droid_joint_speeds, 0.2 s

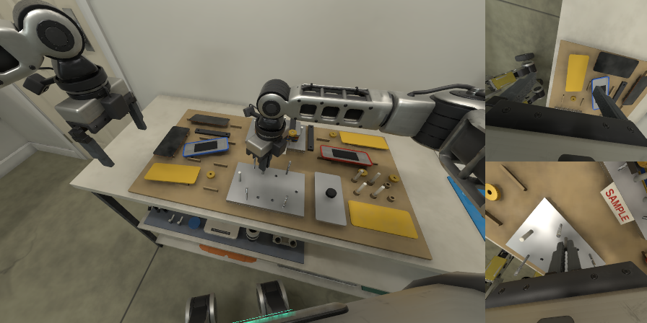R joints 74 36 -86 101 77 -87 28, 432 -130 68, 0 0 -100, 60 -80 0, 7. L joints 87 45 -78 100 89 -100 -58, 454 197 192, 0 0 -100, 92 -39 0, 110. Torso joints 367. Base. Head -10 50. Camera 116 -13 476, 63 -11 -76, -17 -99 0

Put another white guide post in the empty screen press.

[-0.03, -0.01, -0.01, -0.01, -0.03, 0.02, 0.00, 1.00, 0.00, 0.00, 0.00, 0.00, 0.00, 0.00, 0.00, 0.00, 0.000, 0.000, 0.000, 0.00, 0.00, 0.00]
